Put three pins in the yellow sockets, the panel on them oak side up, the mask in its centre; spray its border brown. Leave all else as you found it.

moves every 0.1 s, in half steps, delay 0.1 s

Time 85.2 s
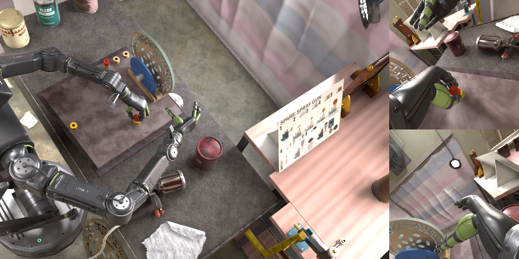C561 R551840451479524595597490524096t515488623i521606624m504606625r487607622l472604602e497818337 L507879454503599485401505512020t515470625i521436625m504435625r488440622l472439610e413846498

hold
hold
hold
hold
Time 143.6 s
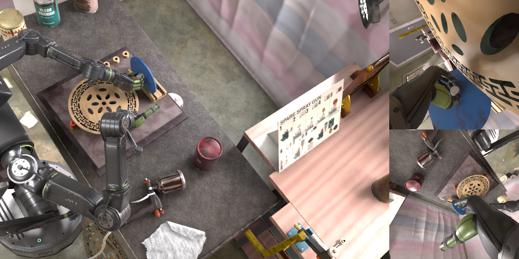C561 R515788411568526569460591505096t515488623i521606624m504606626r488607621l473601604e493804330 L505868498566534567438474574020t515470624i521434625m503434625r488439622l472437609e391845516

L496478499
L496458499
L497442498t500484495i499510497m501506498
L497434498497498500500
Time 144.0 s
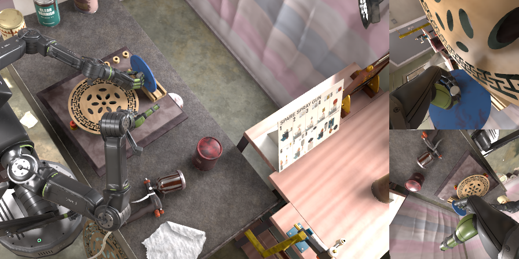C561 R515788411568526569460591504096t515488623i521606624m504606626r488607621l473601604e493804330 L505864498566533567438474574021t515470624i521434625m503434625r488439622l472437609e392843517

L494416495489496504500t501482494i499512497m501507498
L490406490480492507500t501479493i499513496m500508497e522438507
L485412484473488510500t502478492i499514496
L480432480470484513500
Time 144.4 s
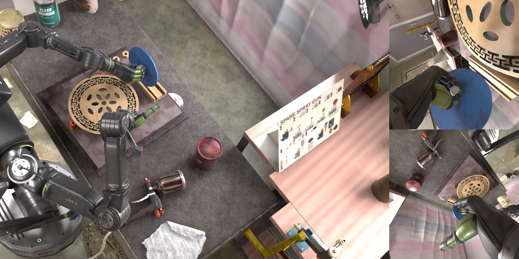C561 R515788411568526569460591505096t515488623i521606624m504606626r488607621l473601604e493804330 L504848497563541566437478574020t515469624i521434625m504434625r488439622l472437609e394833519

L475456476470484513500t501480493
L474474475469484512500
L472488474469484512500
L471492476469484512500
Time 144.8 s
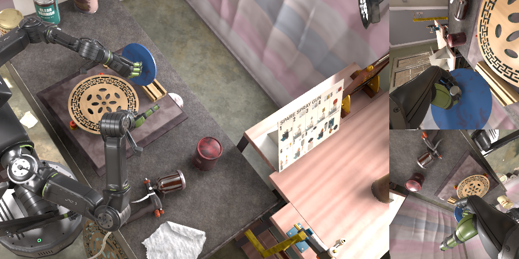C561 R515788411568526569460591505096t515488623i521606624m504606626r488607621l473601604e493804329 L499839492551561561430488570020t515469624i521434625m503434625r488439622l472437609e398827518

L471498476469486512500t501481494i500513496
L471498476469486512500
L472500477469484512500
L472500477470484513500
